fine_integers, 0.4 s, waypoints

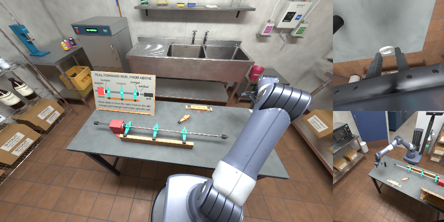R 595 -340 980, 5 -24 -97, 98 19 1, 30. Base. Head 8 48. Camera 19 163 1526, 66 9 -74, 14 -99 0
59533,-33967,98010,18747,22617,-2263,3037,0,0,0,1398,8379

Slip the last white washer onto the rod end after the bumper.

51198,-27916,99559,21809,24386,2120,23,-1,23,2,1391,8377
